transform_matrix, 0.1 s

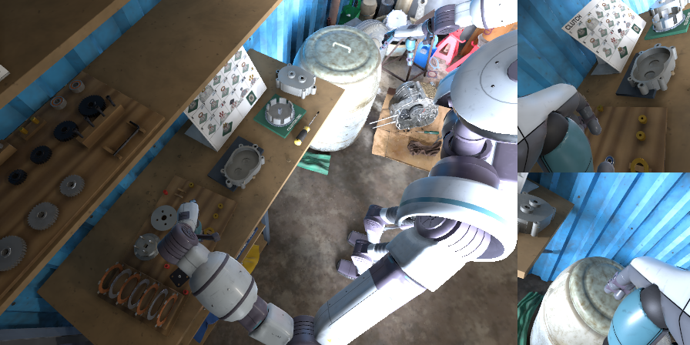R 299 -654 151, -1 0 -100, 94 -35 -1, 119, tips 21 -14 152, 30 130 154, 6 130 155. L 700 411 155, 0 0 -100, -66 75 0, 27, tips 24 -25 134, 25 -91 135, 9 -55 93. Base. Camera 327 560 1185, 23 -37 -90, -89 -45 -5
right matrix: 0.349 0.937 -0.007 0.299 0.937 -0.349 -0.004 -0.654 -0.006 -0.005 -1.000 0.151; gripper: 0.119; thumb: 0.021 -0.014 0.152; index: 0.030 0.130 0.154; middle: 0.006 0.130 0.155
left matrix: -0.753 -0.657 0.002 0.700 -0.657 0.754 0.001 0.411 -0.002 -0.001 -1.000 0.155; gripper: 0.027; thumb: 0.024 -0.025 0.134; index: 0.025 -0.091 0.135; middle: 0.009 -0.055 0.093
base: 0.000 0.000 0.000

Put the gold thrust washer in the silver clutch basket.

right matrix: 0.349 0.937 -0.005 0.299 0.937 -0.350 -0.003 -0.654 -0.005 -0.003 -1.000 0.152
left matrix: -0.753 -0.658 0.003 0.701 -0.658 0.753 -0.001 0.411 -0.001 -0.003 -1.000 0.157
